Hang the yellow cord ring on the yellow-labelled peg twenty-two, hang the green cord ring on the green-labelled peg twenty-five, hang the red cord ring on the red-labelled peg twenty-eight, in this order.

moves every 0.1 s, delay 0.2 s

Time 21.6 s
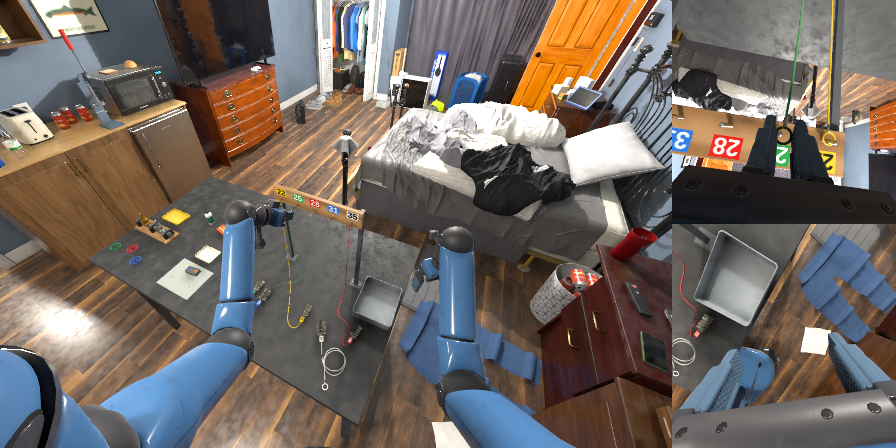C544 R571677359502599514596495526094e559648277 L457651412536562570411500545019e441645296

hold
hold
hold
L503501506
L506502511
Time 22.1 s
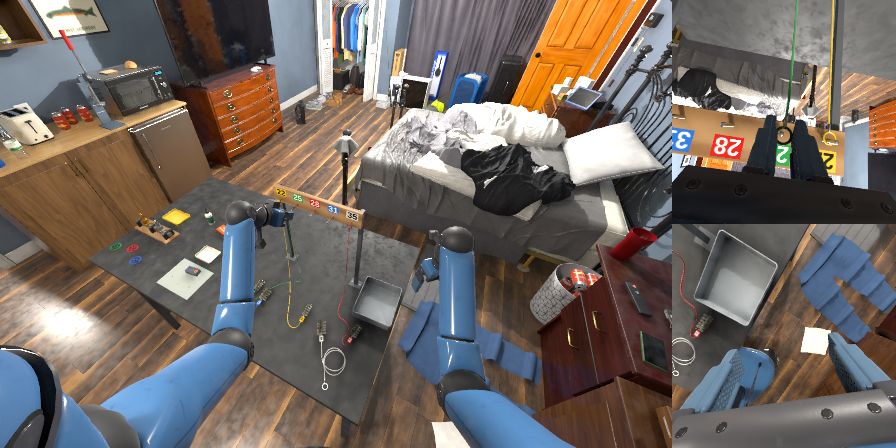C544 R571677359502599514596495526094e559648277 L457651412536562570411500545019e441645297

L507502513
L507502514
L507502514
L507502513
L505503509
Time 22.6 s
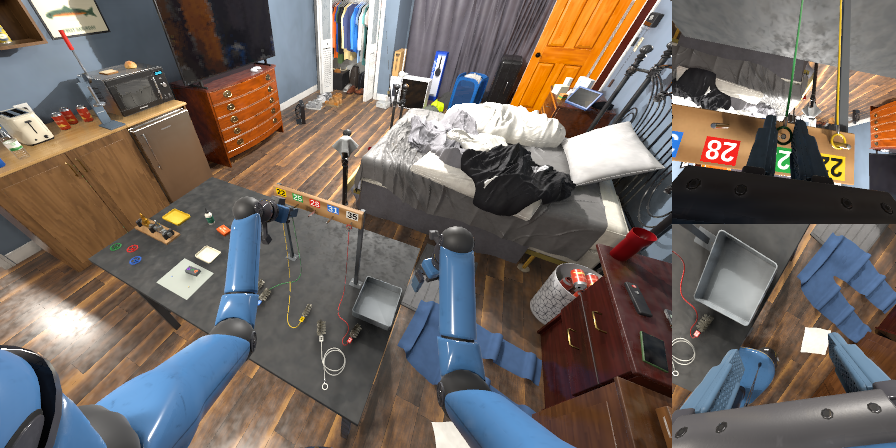C544 R571677359502599514596495526094e559648277 L461653419536562570411500545019e443641302

L502502505500500500525
L501501502
hold
hold
hold
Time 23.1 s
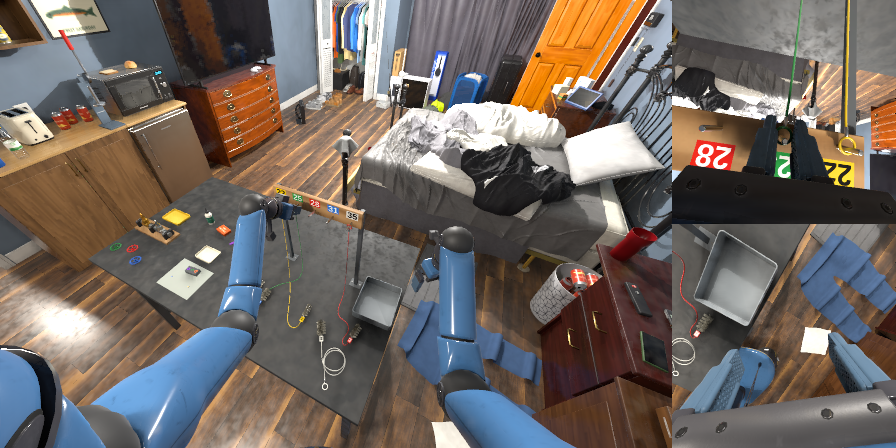C544 R571677359502599514596495526094e559648277 L462654422536562570411500545027e443639304

hold
hold
hold
L496500493
L493500486
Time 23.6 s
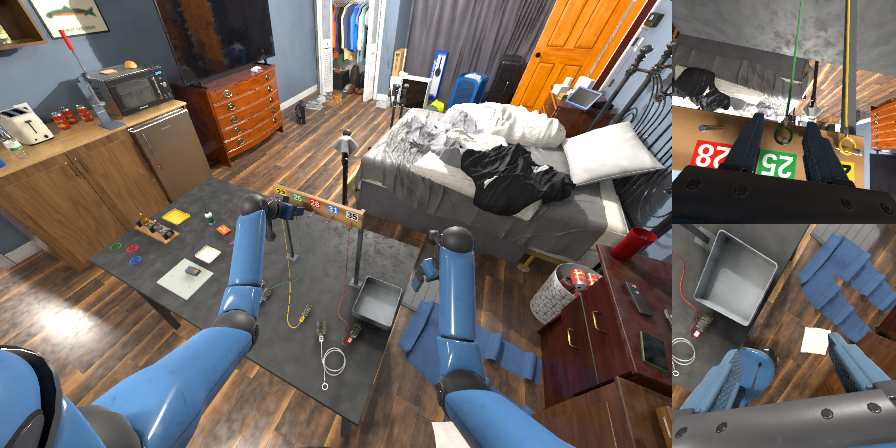C544 R571677359502599514596495526094e559648277 L462654422536562570411500545044e443639304

L490499479
L489499475
L497500474
L509500475
L525500475
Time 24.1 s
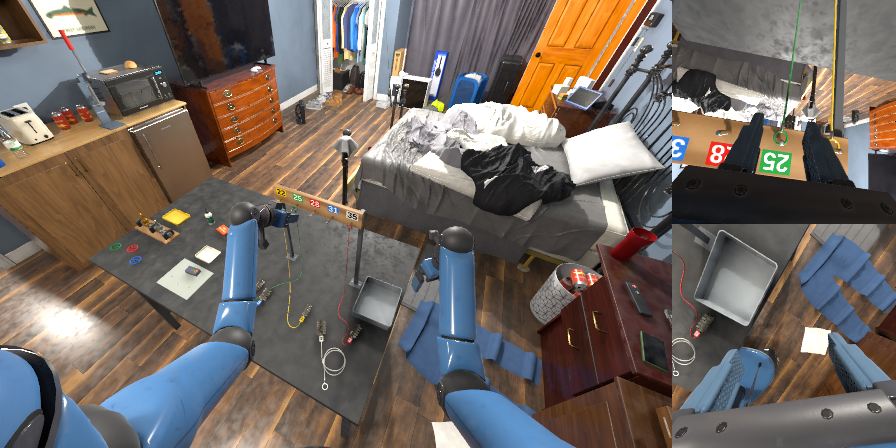C544 R571677359502599514596495526094e559648277 L458654411535562570411500545044e442646295

L537500475
L542500476499501501500
L543499477
L543500477
L543500478
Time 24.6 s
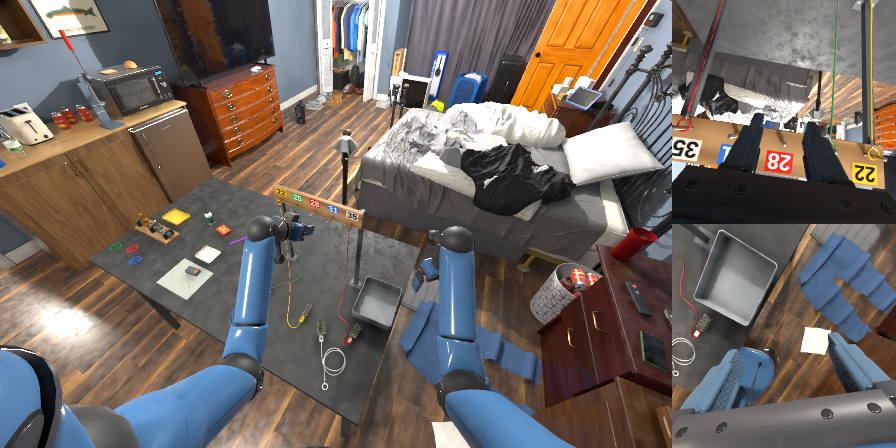C544 R571677359502599514596495526094e559648277 L477654397535563569411500546044e449652285

L544500480
L544500483499500500500
L537500491
L526499499
L513500501
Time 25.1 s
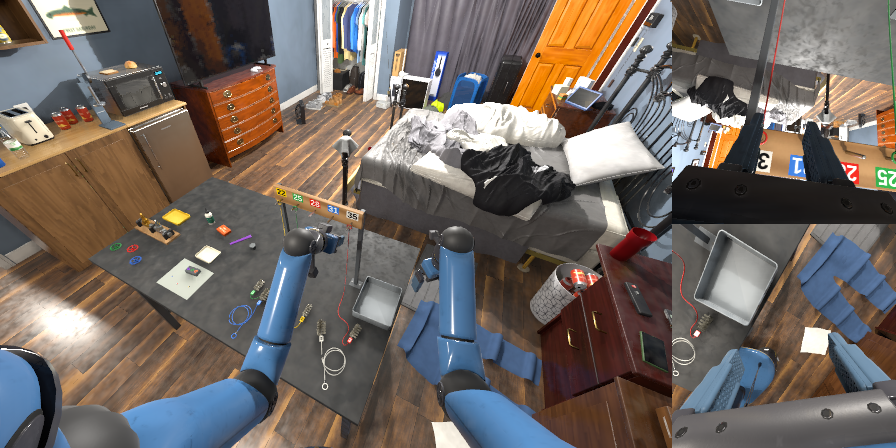C544 R571677359502599514596495526094e559648277 L500654388535564569411500546044e457653280

hold
L499499500
hold
hold
hold
